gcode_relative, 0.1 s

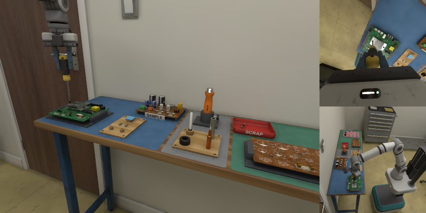R 606 103 198, -1 0 -100, 45 -89 0, 31. Base. Camera 11 -457 294, 91 26 -33, 28 -96 2

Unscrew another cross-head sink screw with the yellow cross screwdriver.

G91 G1 X-1.0 Y0.2 Z-0.9 A-0.2 B-0.5 C9.8 S21.9
